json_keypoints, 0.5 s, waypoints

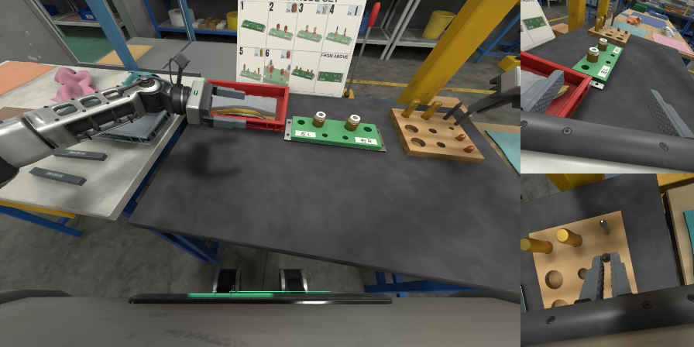R 529 -593 923, 46 -8 -88, -17 -99 0, 11. L 504 51 938, 7 -98 -21, -100 -7 0, 110. Base. Head 0 55. Camera 112 0 1205, 57 0 -82, 0 -100 0
{"right": {"points": [473.5, -583.3, 1028.3, 531.9, -578.0, 922.5, 526.7, -608.1, 922.5]}, "left": {"points": [495.1, 167.9, 962.8, 438.9, 46.1, 937.6, 568.6, 55.6, 937.9]}, "base": [0.0, 0.0, 0.000], "head": [0.001, 0.958]}

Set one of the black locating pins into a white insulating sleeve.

{"right": {"points": [465.4, -537.2, 1059.6, 522.8, -534.0, 953.5, 518.2, -560.3, 953.6]}, "left": {"points": [494.7, 167.9, 962.8, 438.5, 46.1, 937.6, 568.2, 55.6, 937.9]}}
